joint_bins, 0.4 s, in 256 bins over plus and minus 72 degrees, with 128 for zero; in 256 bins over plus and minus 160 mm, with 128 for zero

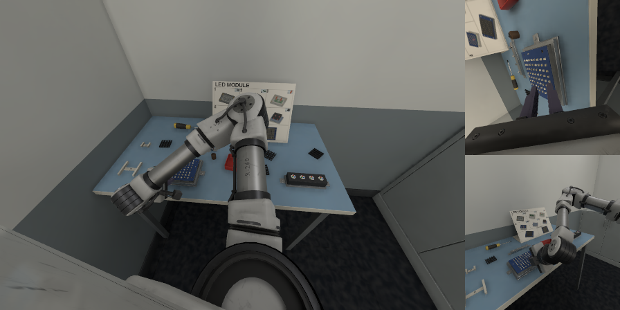R joints -8 108 -107 133 -127 99 -138, 521 363 75, 75 16 -64, -62 -14 -77, 18. Torso joints 587. Base. Camera 247 24 579, 66 20 -72, 29 -96 0

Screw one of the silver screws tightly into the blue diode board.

128 128 128 127 128 127 128 42 128 135 132 128
